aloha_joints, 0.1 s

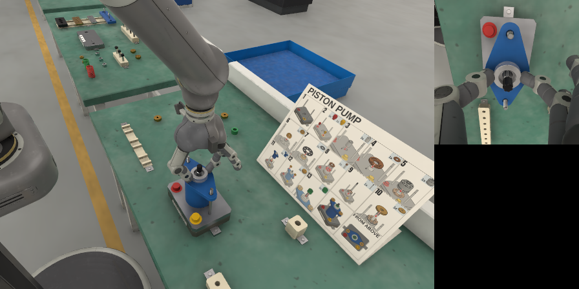R joints 66 26 43 125 -39 44 -7, 439 -198 150, 1 1 -100, 99 -14 1, 37, tips 0 -30 175, 30 96 176, 0 30 177, -30 99 175. Torso joints 842. Base. Camera 150 -566 665, 51 54 -67, 77 -64 6
[1.157, 0.455, 0.756, 2.188, -0.684, 0.768, -0.121, 0.24, 0.000, -0.030, 0.175, 0.030, 0.096, 0.176, 0.000, 0.030, 0.177, -0.030, 0.099, 0.175, 0.842, 0.000, 0.000, 0.000]

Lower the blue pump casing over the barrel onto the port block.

[1.158, 0.454, 0.756, 2.190, -0.683, 0.766, -0.121, 0.14, 0.000, -0.023, 0.173, 0.030, 0.095, 0.176, 0.000, 0.018, 0.174, -0.030, 0.099, 0.175, 0.842, 0.000, 0.000, -0.001]
